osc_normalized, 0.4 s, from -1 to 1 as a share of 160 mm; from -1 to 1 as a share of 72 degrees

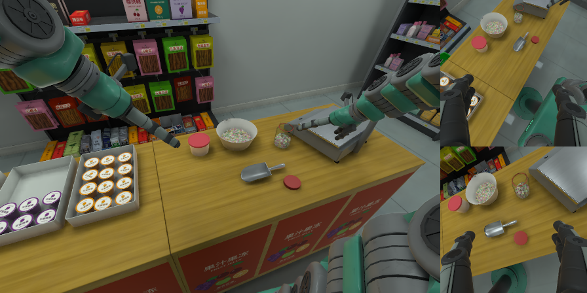R 501 -471 278, 55 12 -83, -15 -96 -23, 126, tips 0 -75 146, 12 74 147, -12 74 147. L 401 55 445, 27 -45 -85, -81 -59 5, 126, tips 0 75 145, 12 -74 147, -12 -74 147. Camera 32 -17 699, 73 -16 -66, -21 -98 0

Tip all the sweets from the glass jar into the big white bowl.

[0.444, -0.085, -0.344, -0.064, -0.078, 0.034, -1.00, 0.000, 0.000, 0.000, 0.000, 0.000, 0.000, 0.000, 0.000, 0.000, 0.000, 0.000, 0.000, 0.000, 0.000, 0.000, -1.00, 0.000, 0.000, 0.000, 0.000, 0.000, 0.000, 0.000, 0.000, 0.000]
